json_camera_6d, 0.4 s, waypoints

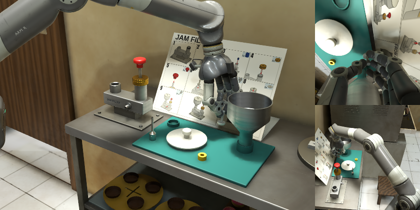R 200 13 1089, 19 94 30, 76 -33 55, 8, tips 0 -14 175, 30 5 177, 0 17 179, -30 7 177. Base. Camera 562, -1 -91 -41
{"arm": {"position": [0.200, 0.013, 1.089], "rotation": [-0.617, -0.120, 0.777, 0.763, -0.333, 0.554], "gripper": 0.008, "thumb": [0.000, -0.014, 0.175], "index": [0.030, 0.005, 0.177], "middle": [0.000, 0.017, 0.179], "ring": [-0.030, 0.007, 0.177]}, "base": [0.000, 0.000, 0.000]}

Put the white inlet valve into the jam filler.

{"arm": {"position": [0.141, -0.075, 1.087], "rotation": [-0.614, -0.123, 0.779, 0.766, -0.329, 0.552], "gripper": 0.000, "thumb": [0.000, -0.007, 0.172], "index": [0.030, 0.005, 0.177], "middle": [0.000, 0.009, 0.176], "ring": [-0.030, 0.007, 0.176]}, "base": [0.000, 0.000, 0.001]}
